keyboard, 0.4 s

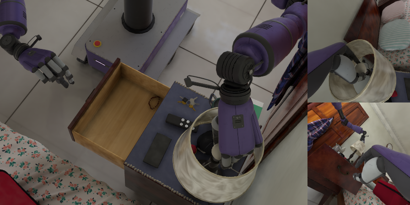R -327 1753 922, 65 51 -57, 45 -86 -25, 13, tips 26 54 218, 37 110 219, 3 76 130, -17 70 116, -37 69 104. L 292 1320 446, 3 100 1, -16 -1 99, 29, tips 28 -42 217, 26 -119 219, 11 -76 116, -17 -71 104, -37 -71 93. Camera 1901, 4 90 43, 100 -5 0

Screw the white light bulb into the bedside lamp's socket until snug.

L> f1 w1 e30 x14 middle 0 -2 -3 ring 1 -1 -3 little -1 -1 -2
